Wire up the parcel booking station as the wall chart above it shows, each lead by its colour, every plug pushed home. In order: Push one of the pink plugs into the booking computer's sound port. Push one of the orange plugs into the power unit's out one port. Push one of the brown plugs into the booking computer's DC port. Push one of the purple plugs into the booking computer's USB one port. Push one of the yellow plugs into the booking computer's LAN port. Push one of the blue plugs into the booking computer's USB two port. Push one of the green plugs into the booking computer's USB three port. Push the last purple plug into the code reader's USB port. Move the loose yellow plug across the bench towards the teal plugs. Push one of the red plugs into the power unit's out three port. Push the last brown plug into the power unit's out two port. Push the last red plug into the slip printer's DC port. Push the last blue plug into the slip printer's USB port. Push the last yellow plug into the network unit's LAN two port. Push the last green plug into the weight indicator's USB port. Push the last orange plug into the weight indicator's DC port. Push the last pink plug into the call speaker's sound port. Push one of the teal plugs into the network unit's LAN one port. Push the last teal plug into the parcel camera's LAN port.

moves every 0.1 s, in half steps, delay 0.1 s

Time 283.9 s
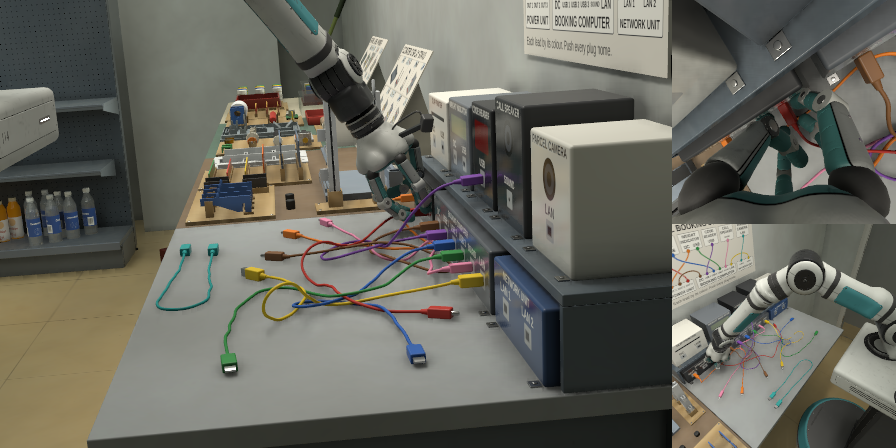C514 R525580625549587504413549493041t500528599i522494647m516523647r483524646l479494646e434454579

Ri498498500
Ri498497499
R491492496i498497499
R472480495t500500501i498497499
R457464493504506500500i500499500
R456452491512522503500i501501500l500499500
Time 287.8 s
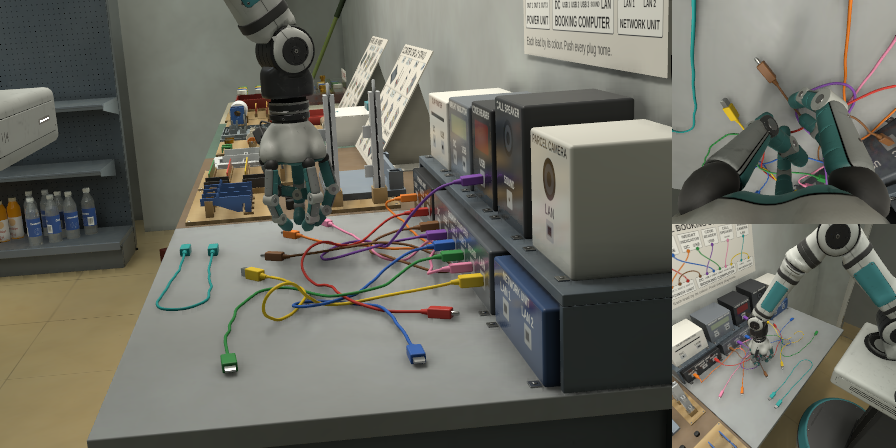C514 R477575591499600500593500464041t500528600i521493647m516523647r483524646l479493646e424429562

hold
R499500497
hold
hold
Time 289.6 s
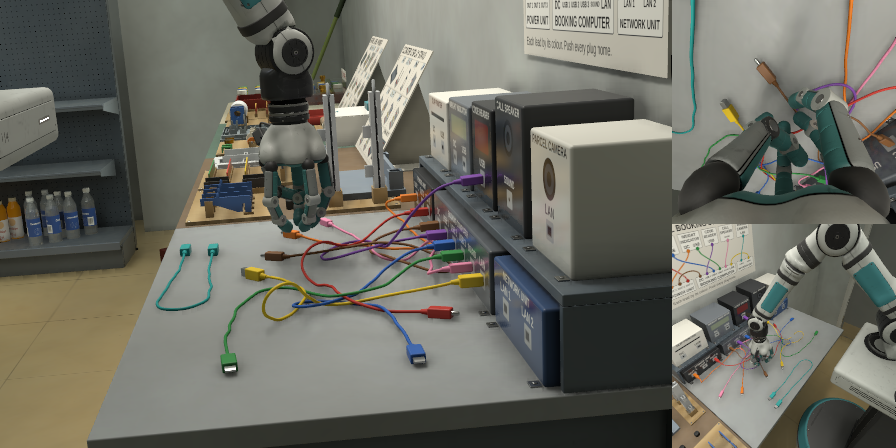C514 R473578593499600500593501464030t500528600i521493647m512516647r488517647l479493646e425431565

R481544505
R494534500
R498520499
R498508499
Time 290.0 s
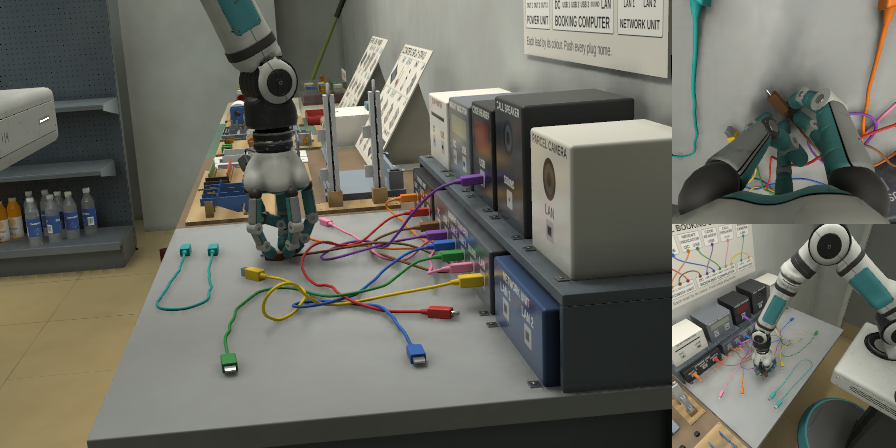C514 R470587594499600500593501464030t500528601i521493647m512516647r488516647l479493646e427435568

Rt500500499
hold
hold
hold
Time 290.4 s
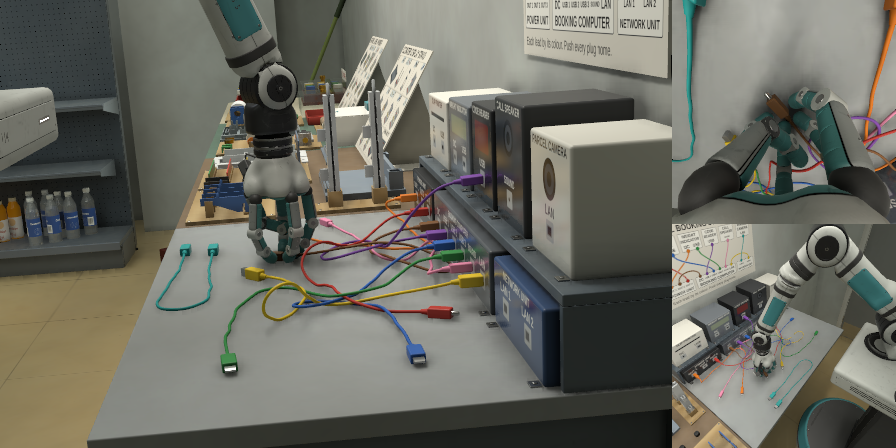C514 R470588594500600500593500464030t500528599i521493647m512516647r488516647l479493646e428436568

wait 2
Ri494502500l506502500
hold
Ri494502500l506502500
Ri494502500l506502500
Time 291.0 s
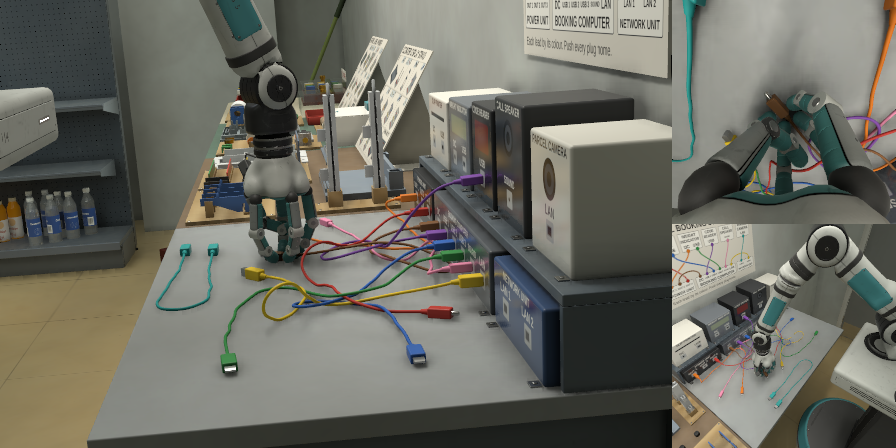C514 R470588594499600500593500464030t500528600i516495647m512516647r488516647l484495647e428436568

Ri494502500l506502500
hold
Ri493502498l506502499
Ri492503497l507502498
Ri490503496l508502497
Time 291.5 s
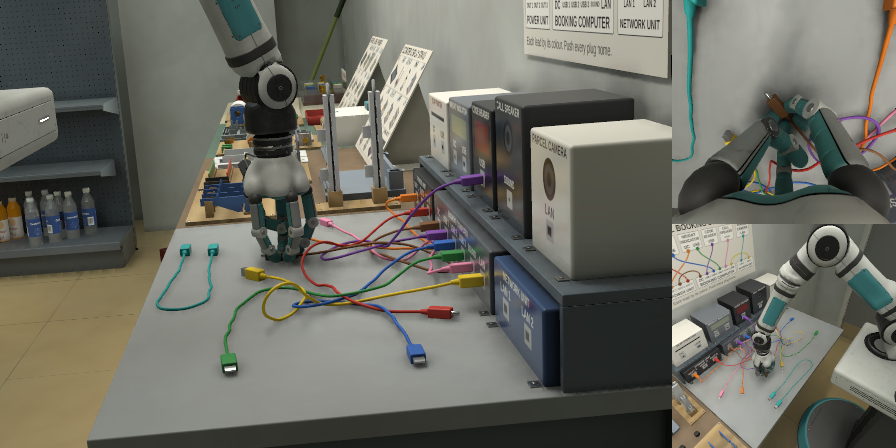C514 R469587594499600500593501464030t500528599i513496648m512516647r488516647l487497648e427435568

Ri488503494l511502495
Rl512502494
Ri488501494l512501494
R501496498i488500494l512500494
R502472501
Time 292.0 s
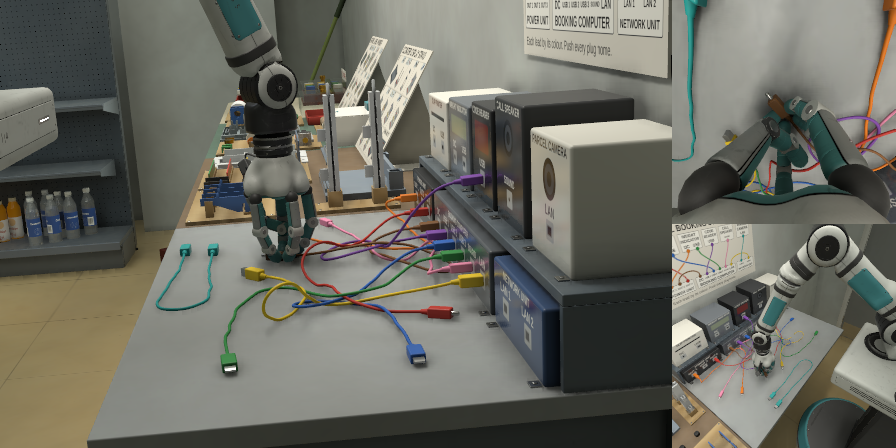C514 R469587594499600500593501464030t500528600i512497649m512516647r488516647l488497648e427435568

R503446503504506500500
R504440506518530499500
R506450507529554499500
R508456507533566498500
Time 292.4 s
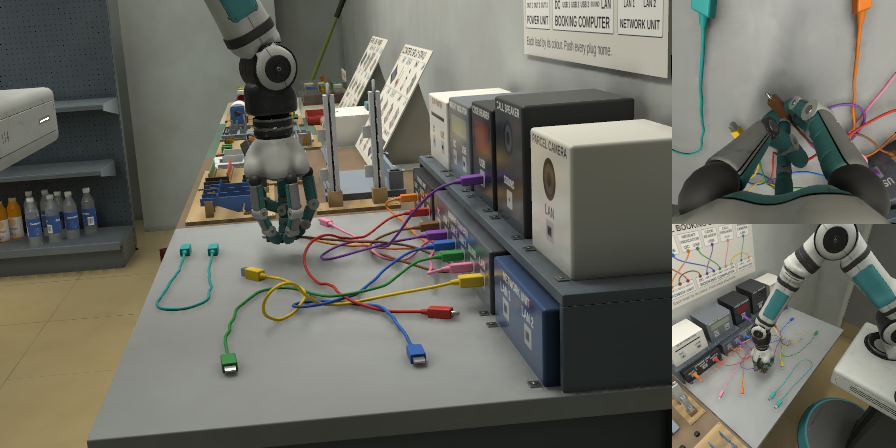C514 R471578596501600508587504451030t500528599i512497649m512516647r488516647l488497649e423428562

R511456511531570498500
R513458516529568497500
R514464523529568497500
R518476529525564497500
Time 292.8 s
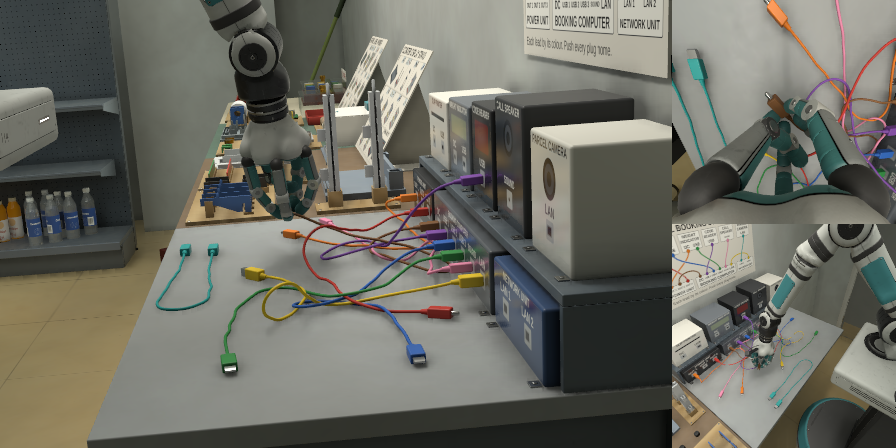C514 R474569600512595527553517417030t500528600i512497649m512516647r488516647l488497649e418422557

R523488533520560497500
R526494537516560498500
R528496542510564496500
R526496543505564493500
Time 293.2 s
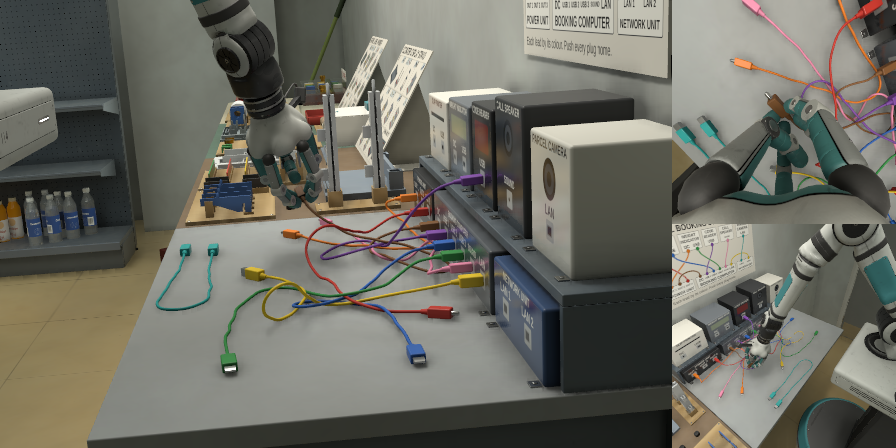C514 R480567607527591531512529405030t500528599i512497649m512516647r488516647l488497649e417423562

R521496534503550493500
R516496524503536493500
R516496519505530493500
R513496520506528491500
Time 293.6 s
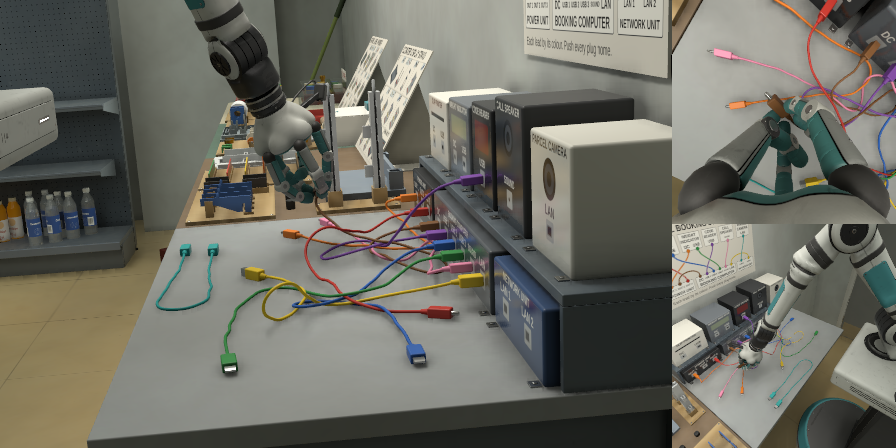C514 R484567614541589521480531407030t500528600i512496649m512516647r488516647l488497649e415425568

R513496522505530493500
R520496532508540497500
R525498538513552501500
R530498542516558504500
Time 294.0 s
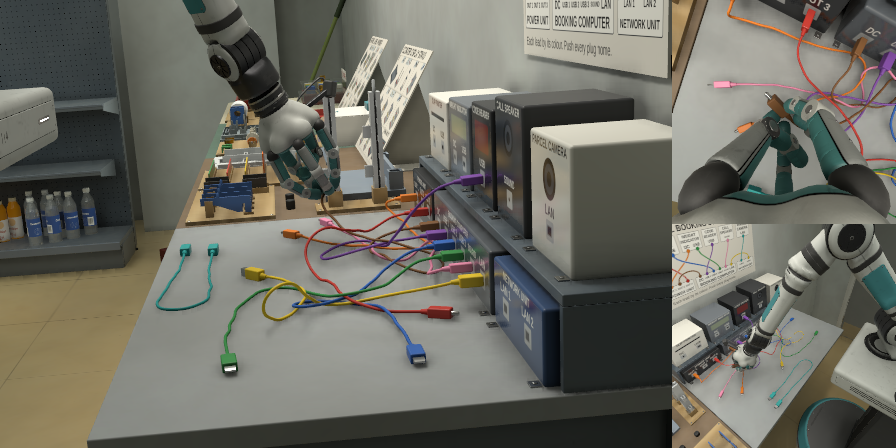C514 R489567620548587514457537418030t500528599i512496649m512516647r488516647l488497649e416429574

R533496546519560508500
R533496546520562510500
R535500547523562513500
R537508547526560517500
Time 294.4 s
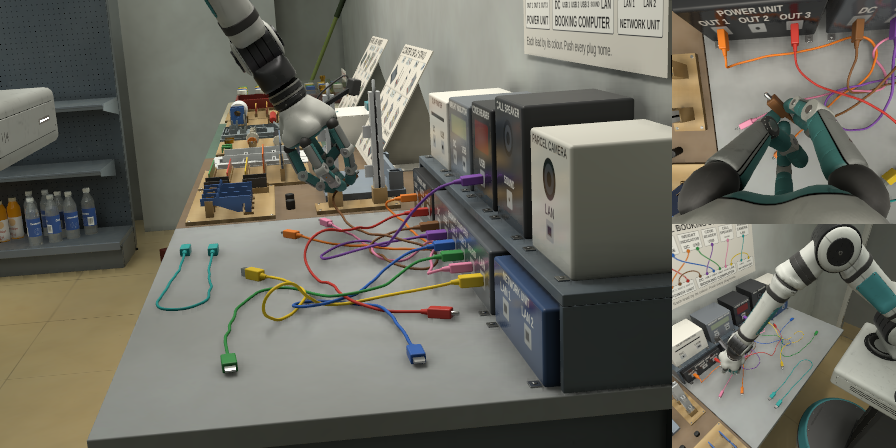C514 R496567630546589504424542450030t500528600i512496649m512516647r488516647l488497648e419436580

R540538546522552520500
R541568543518542518500
R542572519514528514500
R538554496508516507500
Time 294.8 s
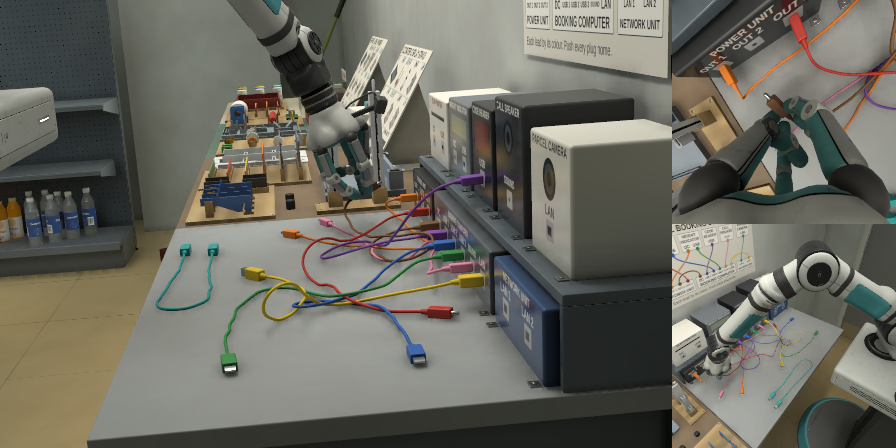C514 R504578639535594502407535486030t500528600i512496649m512516647r488516647l488497649e428452586

R522526489
R505506493503502499500
hold
hold
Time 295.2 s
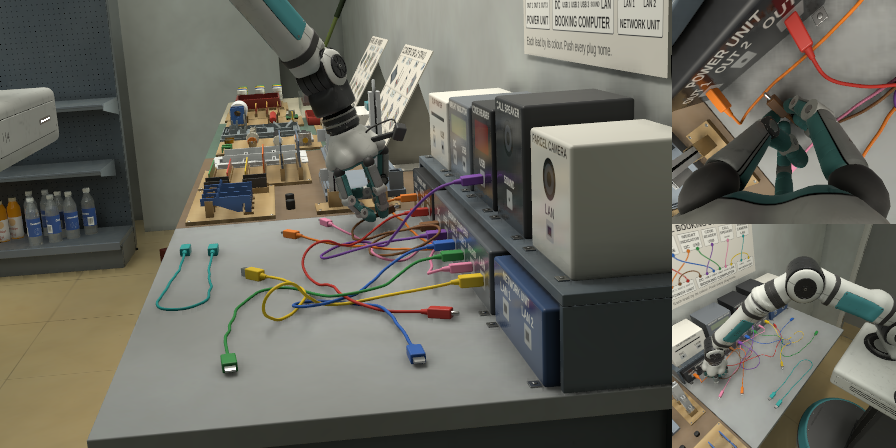C514 R509583638533594503406533492030t500528600i512496649m512516647r488516647l488497649e430456586

hold
hold
hold
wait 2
R519504501500508489500
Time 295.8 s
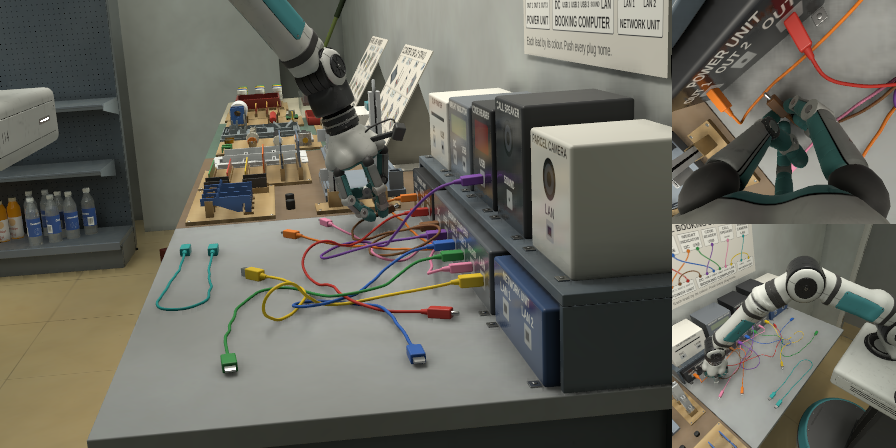C514 R509583638533594503406533492030t500528599i512496649m512516647r488516647l488497649e430456586

R538508502499514480500
R538506502500510485500
R530500501
R515498500
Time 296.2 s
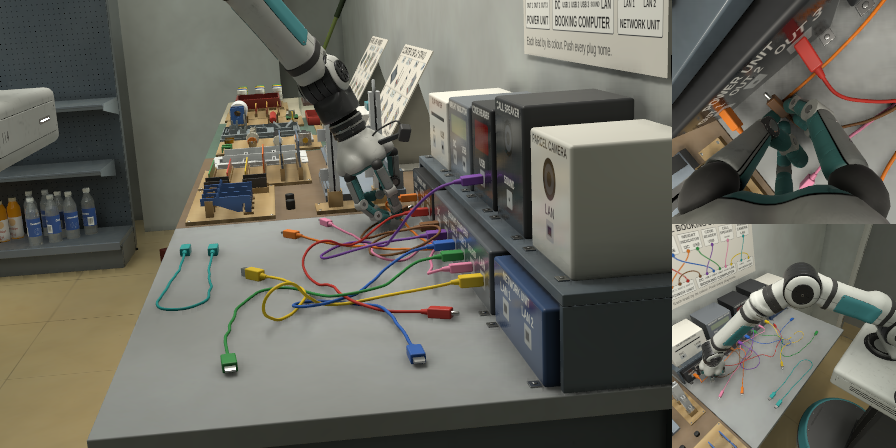C514 R516584639542591500409542498030t500528600i512496649m512516647r488516647l488497649e432461587

hold
R498496499501500498500
hold
hold
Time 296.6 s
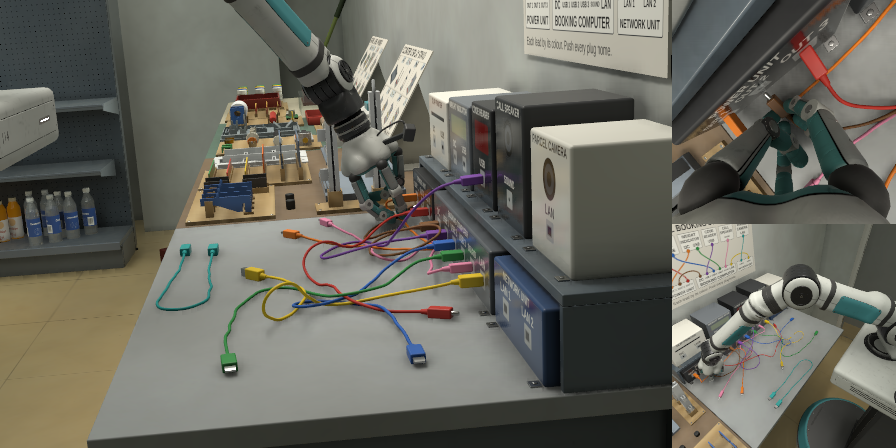C514 R517585639542591501409542498030t500528599i512496649m512516647r488516647l488497649e432461587

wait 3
R503496499
R507496499
R509498499
R509498499
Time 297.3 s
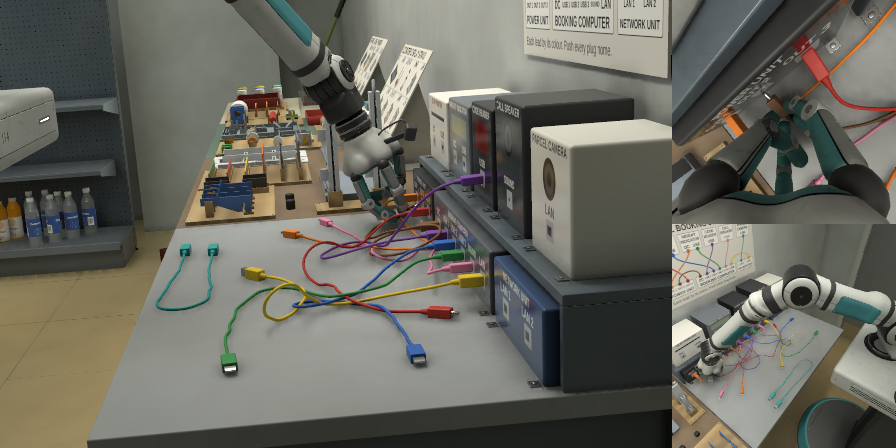C514 R518584639542591501409542498030t500528600i512496649m512516647r488516647l488497649e432462587

R507492499
R503484497502498501500
R501478498501496503500
R501476498499496502500
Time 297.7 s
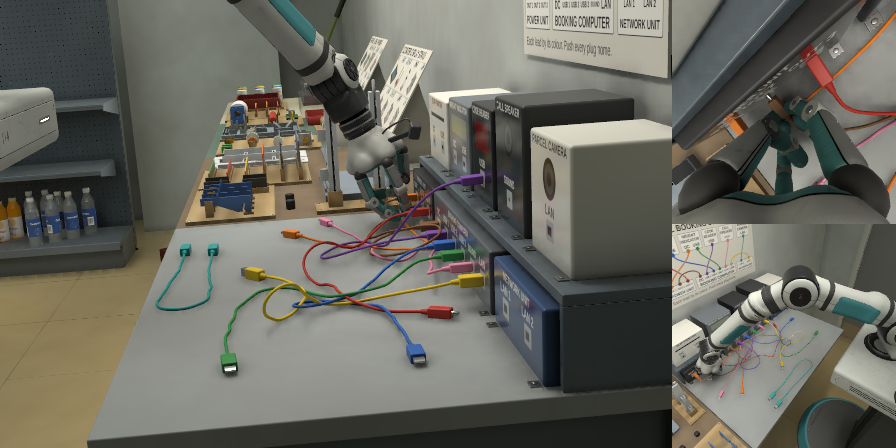C514 R519583639541591501409541497030t500528599i512498649m512516647r488516647l488498648e433461586

R501482498500496500500
hold
R501496498
hold
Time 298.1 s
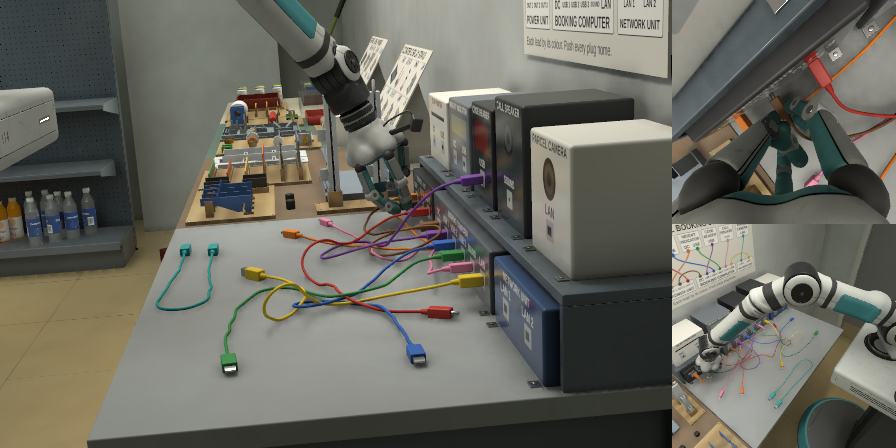C514 R519581639541591502409541495030t500528600i512498648m512516647r488516647l488498648e432460586

hold
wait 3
Ri496498498m496495500r503495500l503497498
Ri496497498l503496498
Ri495495498r503496500l504494498
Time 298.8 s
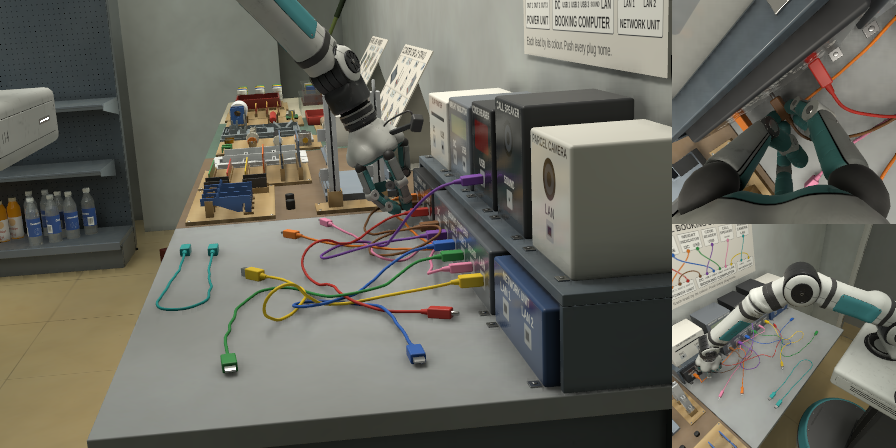C514 R519581639541591502409541495027t500528599i513498648m511515648r489515647l487498648e432460586

Ri493495496m497496498r503497499l508494496
Ri492496496m496495497r504496499l511496495
Ri490497495m494494496r506495498l513498494
hold
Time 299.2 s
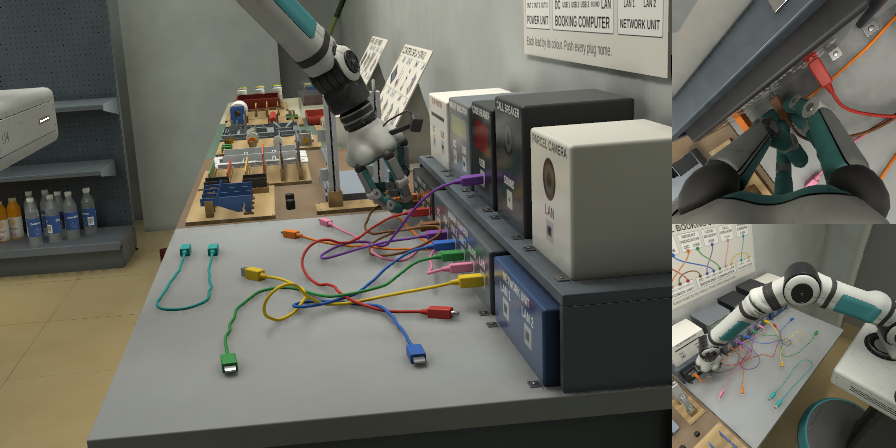C514 R519581639541591502409541495022t500528600i513494648m510511647r491511647l488494648e432460586

Ri497503499m498500500r501500499l503503499
Ri494506498m497501500r501502499l505506498
Ri492508496m496501499r500504499l507508496
Ri490507494m494500497l510507494
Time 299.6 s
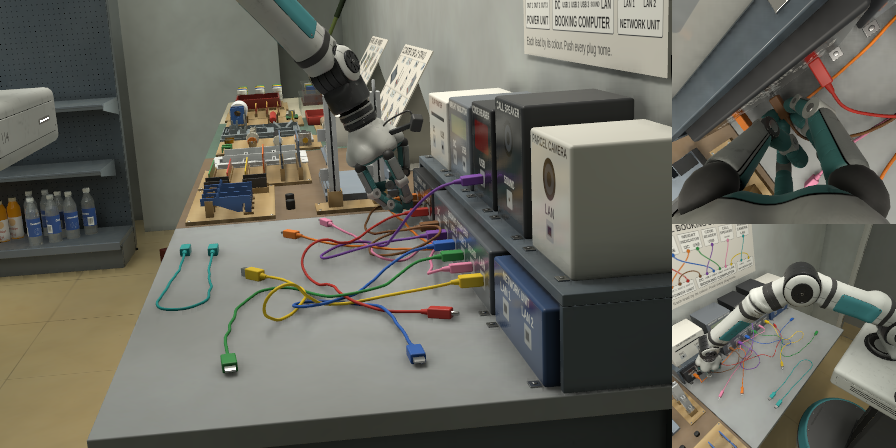C514 R520581639541591502409541495025t500528599i513497649m510513648r490513648l487497648e432460586

Ri489504493m494497496r503498497l512505493
Ri489500494m494493495r505494496l513501493
hold
R503496497501494498500
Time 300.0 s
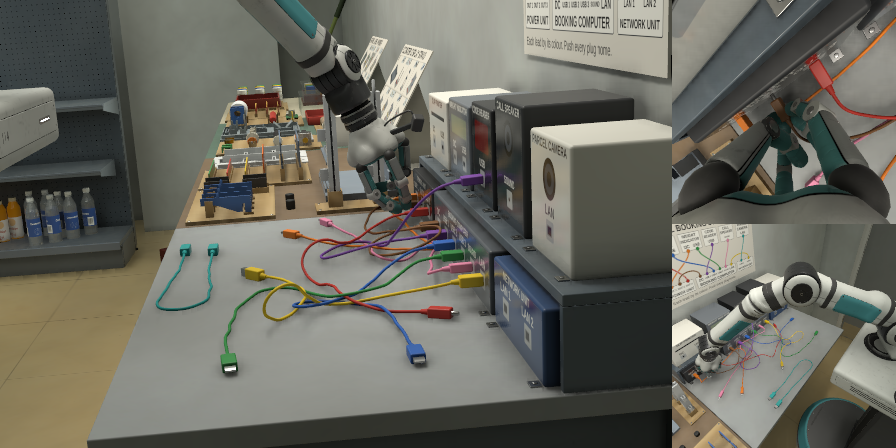C514 R520581639541591502409541495026t500528600i512499648m509515647r490515647l487499648e432460586

R510496497500492496500
R513494499500496494500
R517494500501498492500i497498499m499496500r502496500l503498499
R520494499503500488500i495495498m499493499r502494500l506496498
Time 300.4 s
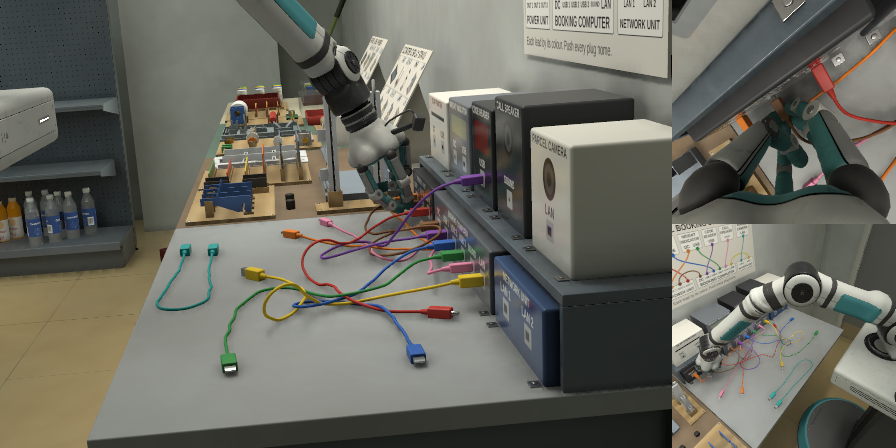C514 R521580639543590503410543492026t500528599i512500648m509515647r490515647l488499648e433460586

R520492499503500486500i493492497m500490498r502494500l508493497
R516490502i492493496m500486495r501491498l510493495
R513492501i489494495m499485494r501490497l511494495
Ri487496494m499485494l512495494
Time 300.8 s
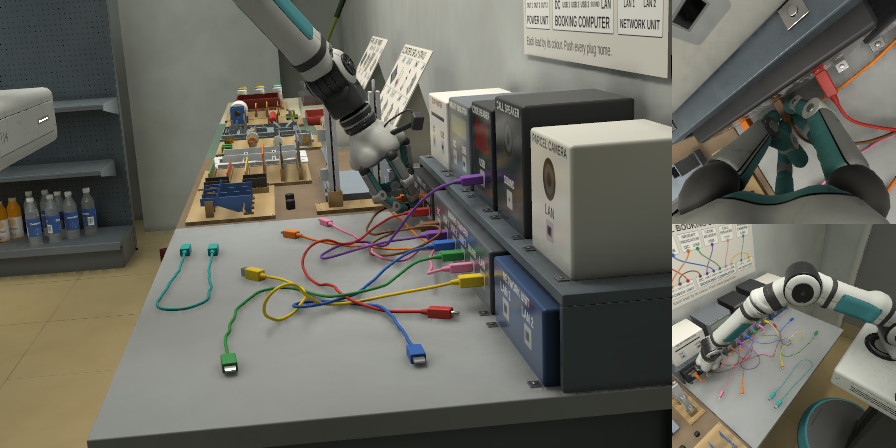C514 R522580640548588504413548492028t500528600i513495648m513513649r489516650l488495648e432460586

hold
Ri506499500m502506500r497504500l494499500
Rm502506500r497505500
Rm503505500r498506500
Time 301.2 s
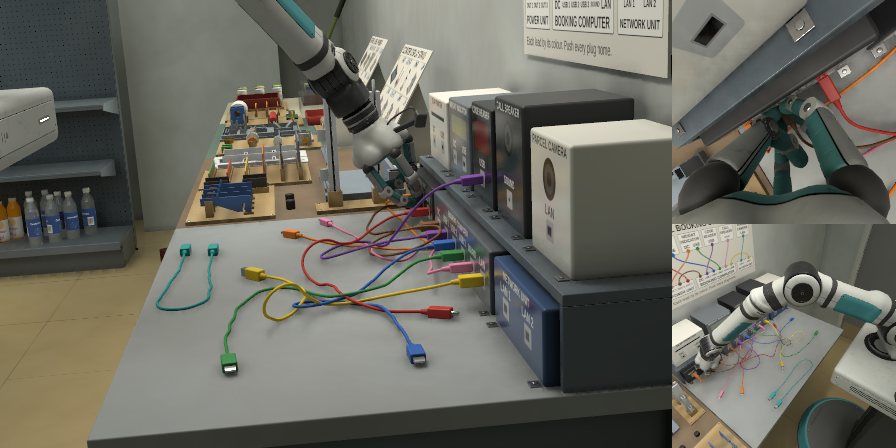C514 R524580640549587505413549492025t500528599i509493645m514508646r486512648l491493645e433460586

Ri506498500m504505500r497506501l495498500
Ri505496500m504504500r497504501l495496500
Ri504494500m504505501l496494500
Ri504493500m504505501l496493500
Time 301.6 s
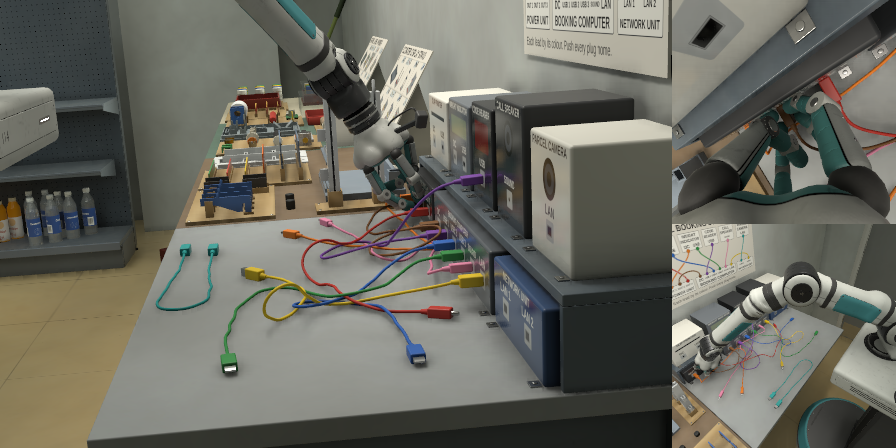C514 R524580640549587505413549492034t500528600i514493644m518513646r483518649l487493644e433460586

hold
hold
hold
hold
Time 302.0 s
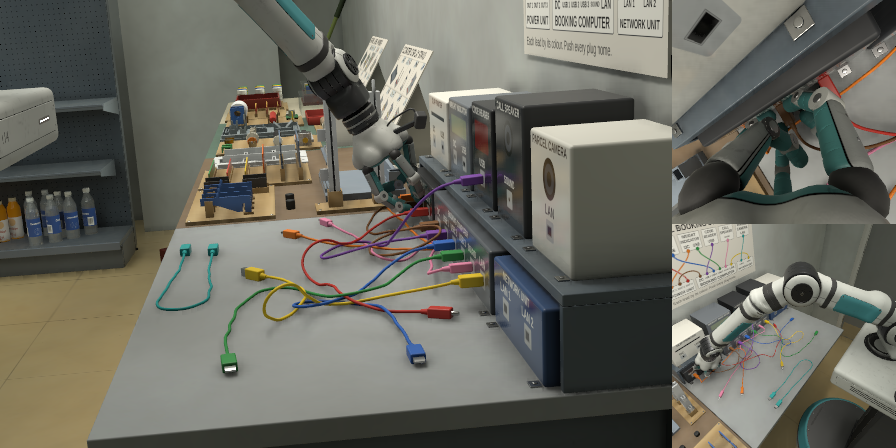C514 R524580640549587504413549492038t500528599i515491643m521518647r482518649l485491643e433460586

R480480496
R461464495498496499500
R458450487487478495500i504502503m499502500r500501500l495502503
R468446478475460492500i504505503m498503500r501503499l496505503
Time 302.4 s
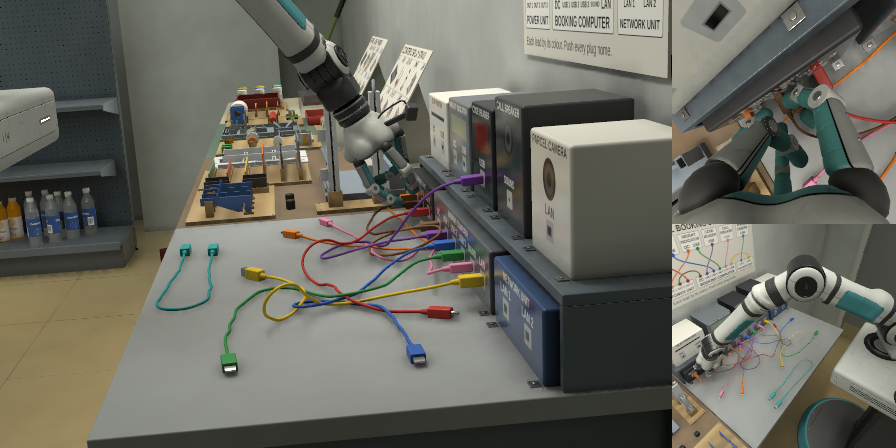C514 R518574638550587505415550485038t500528599i518487644m521518647r482518649l483487645e429452585

R480456475475456492500m497504500r500505499l496505502
R492480484486476497500i501503501m497503500
R497496492m498502500r500502499
R499498497498500499500r501501499l500501500
